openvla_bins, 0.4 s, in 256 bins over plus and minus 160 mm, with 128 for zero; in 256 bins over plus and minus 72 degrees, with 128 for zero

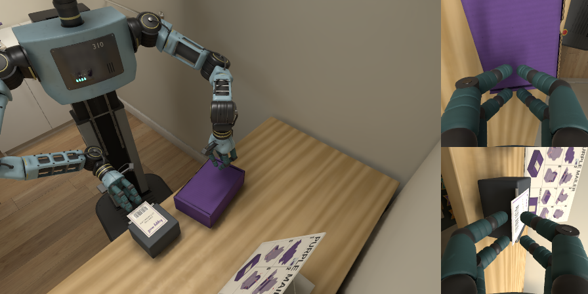R -288 188 920, 71 67 -22, 24 -52 -82, 15, tips 19 -16 130, 19 15 130, -19 15 130, -19 -15 130. L 4 54 974, -1 71 71, -76 -46 46, 4, tips 18 10 131, 19 -10 131, -19 -10 131, -19 11 131. Base. Camera 865, 0 -71 -70

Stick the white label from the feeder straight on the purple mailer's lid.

135 134 125 128 128 128 26 128 128 129 128 128 128 128 128 128 128 128 128 145 129 125 128 123 122 10 128 128 128 128 128 128 128 128 128 128 128 128 128 128 128
